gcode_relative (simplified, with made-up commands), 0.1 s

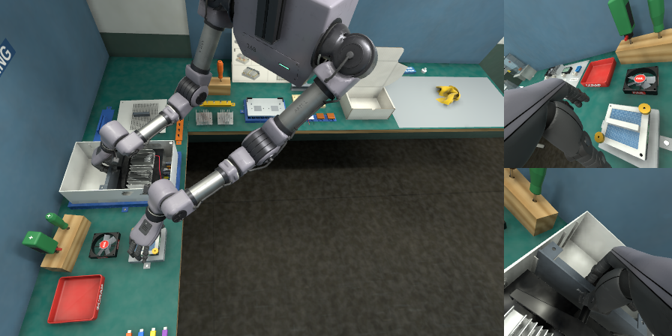R 543 -367 110, -12 8 -99, 73 -67 -15, 0, tips 16 40 124, 21 53 125, 5 52 124, -12 43 56, -28 40 51. L 633 -22 150, 0 0 -100, -100 0 0, 96, tips 15 12 123, 26 -105 124, 5 -106 125, -16 -106 122, -40 -102 103. Base. Camera 680 378 1067, -46 -29 -84, -63 77 8

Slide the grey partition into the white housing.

T1 G91 G1 X-0.2 Y0.0 Z-1.7
